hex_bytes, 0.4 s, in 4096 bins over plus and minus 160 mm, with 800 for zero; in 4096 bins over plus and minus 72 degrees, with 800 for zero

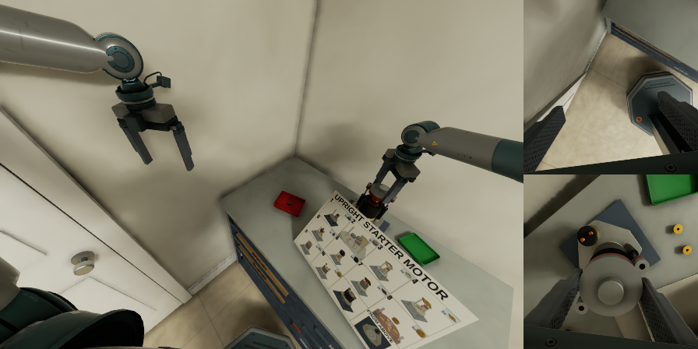R 477 526 466, 0 100 0, -8 0 -100, 78. L -274 319 399, 0 100 0, 98 0 -21, 128. Base. Camera 1609, 0 68 73, 100 0 0

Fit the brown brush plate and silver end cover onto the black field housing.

7FF8058E0800800800790800800800800800800000800800800
